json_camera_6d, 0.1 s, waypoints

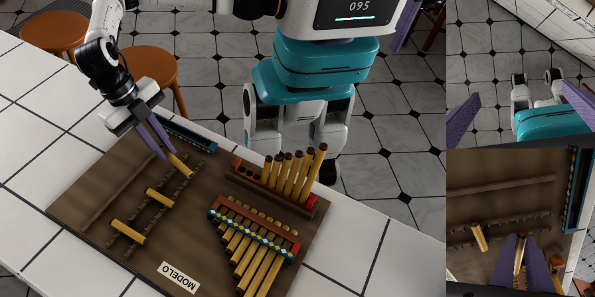R -129 9 845, 40 68 62, 69 -67 29, 14. L 439 -230 813, -4 63 77, -98 11 -14, 128. Base. Camera 1668, 4 -63 -77
{"right": {"position": [-0.129, 0.009, 0.845], "rotation": [-0.605, -0.314, 0.732, 0.690, -0.666, 0.285], "gripper": 0.014}, "left": {"position": [0.439, -0.230, 0.813], "rotation": [0.171, 0.767, -0.618, -0.984, 0.108, -0.139], "gripper": 0.128}, "base": [0.000, 0.000, 0.000]}

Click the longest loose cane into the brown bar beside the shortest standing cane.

{"right": {"position": [-0.077, -0.007, 0.809], "rotation": [0.021, -0.764, 0.644, 0.784, -0.387, -0.485], "gripper": 0.000}, "left": {"position": [0.439, -0.230, 0.813], "rotation": [0.171, 0.767, -0.618, -0.984, 0.108, -0.139], "gripper": 0.128}, "base": [0.001, 0.000, 0.001]}
